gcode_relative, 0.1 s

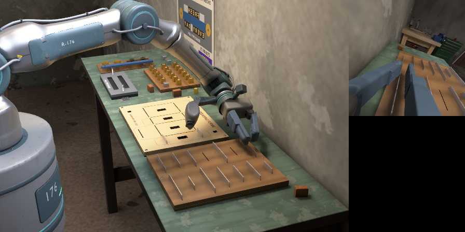R 633 257 43, 37 -88 -30, -91 -40 6, 13. Base. Camera 586 -912 651, -12 90 -42, 99 11 -3

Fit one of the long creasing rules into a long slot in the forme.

G4 P0
